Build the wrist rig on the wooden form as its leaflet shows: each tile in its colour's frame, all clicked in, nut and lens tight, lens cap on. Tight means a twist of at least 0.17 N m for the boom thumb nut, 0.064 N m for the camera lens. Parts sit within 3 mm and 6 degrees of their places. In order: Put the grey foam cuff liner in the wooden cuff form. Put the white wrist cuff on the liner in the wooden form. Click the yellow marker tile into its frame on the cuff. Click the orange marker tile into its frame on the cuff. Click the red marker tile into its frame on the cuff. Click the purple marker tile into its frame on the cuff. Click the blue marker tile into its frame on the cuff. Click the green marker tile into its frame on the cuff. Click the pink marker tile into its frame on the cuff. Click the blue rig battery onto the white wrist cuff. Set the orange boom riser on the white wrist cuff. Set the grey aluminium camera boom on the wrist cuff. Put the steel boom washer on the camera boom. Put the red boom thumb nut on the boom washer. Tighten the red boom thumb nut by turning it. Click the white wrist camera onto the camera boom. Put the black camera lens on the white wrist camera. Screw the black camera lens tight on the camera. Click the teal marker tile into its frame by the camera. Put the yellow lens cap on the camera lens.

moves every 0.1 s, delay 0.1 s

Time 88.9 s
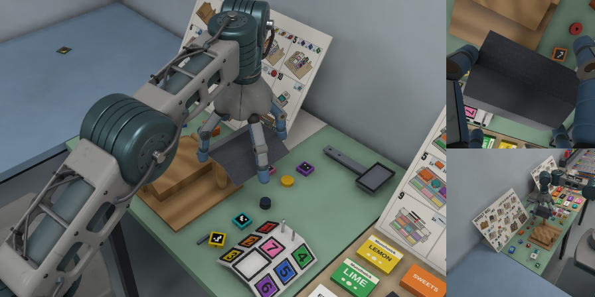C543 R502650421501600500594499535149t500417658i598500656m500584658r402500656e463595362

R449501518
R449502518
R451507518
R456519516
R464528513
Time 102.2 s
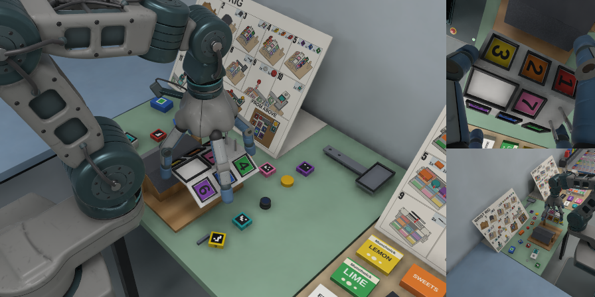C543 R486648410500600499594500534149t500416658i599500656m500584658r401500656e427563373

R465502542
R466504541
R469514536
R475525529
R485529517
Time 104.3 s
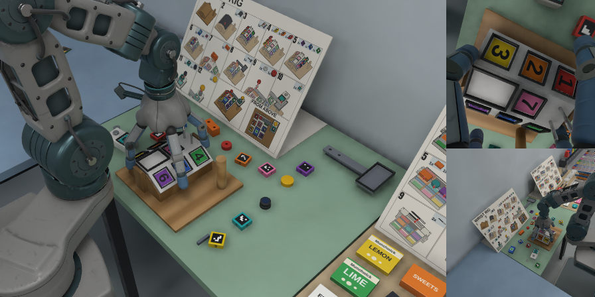C543 R465668434500600501593500537149t500416658i599500656m500584658r401500656e426560390

hold
Rt500508502m500486503
Rt500501500m500501500
Rt500498500m500502500
Rt500496500m500504500
Rt500495501i507500496m500506500r493500496
Rt500493500i515500491m500506500r485500491
Rt500496500i518500488r482500488
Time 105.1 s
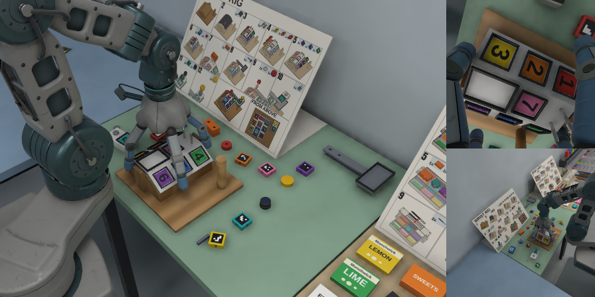C543 R465668434500600501593499537160t500411658i600500655m500589658r400500655e426560390

Ri514500490r486500490
Ri512500491r488500491
Ri508500493r492500493
hold
hold
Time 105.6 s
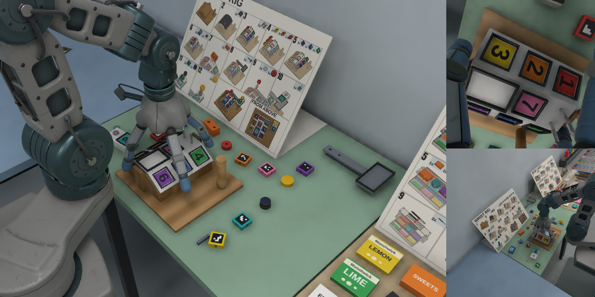C543 R465668434501600501593499537160t500407658i621500641m500594658r379500641e426560390

R500496500i501500499r499500499
R500488500
R500478500
R500470500
R500469500
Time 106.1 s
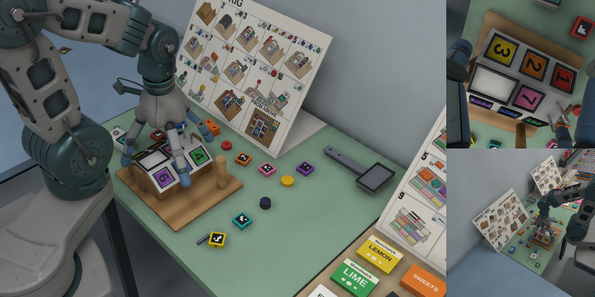C543 R465663434501600501593499537160t500407658i624500639m500594658r376500639e423561387

R500475499
R500484500
R500493500
hold
hold
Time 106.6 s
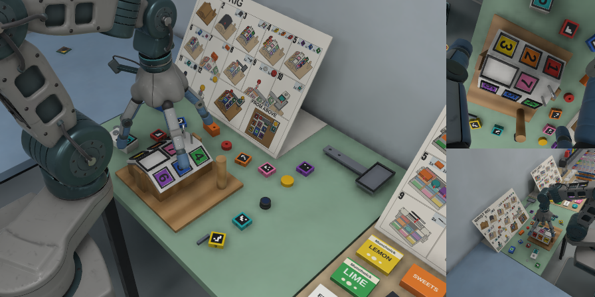C543 R465652434501600501593499537160t500407658i624500639m500594658r376500638e419562383

hold
Ri496500503r504500503
Ri487500510r513500510
Ri477500516r523500516
Ri475500515r525500515
Ri481500511r519500511
Ri489500505r511500505
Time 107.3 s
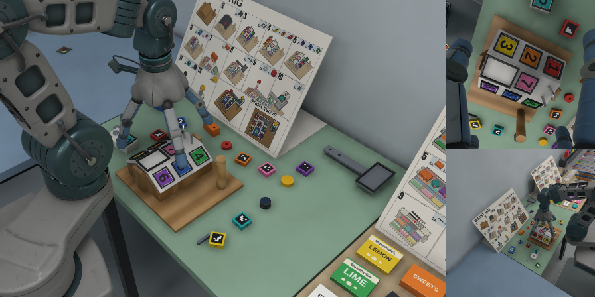C543 R465652434501600501593499537160t500407658i604500653m500594658r396500652e419562383

hold
hold
R507500489500497500500t500506500i494500500m500494500r506500500
R514500476500493500500t500512500i488500500m500488500r512500500
R520500465500489500500r511500500
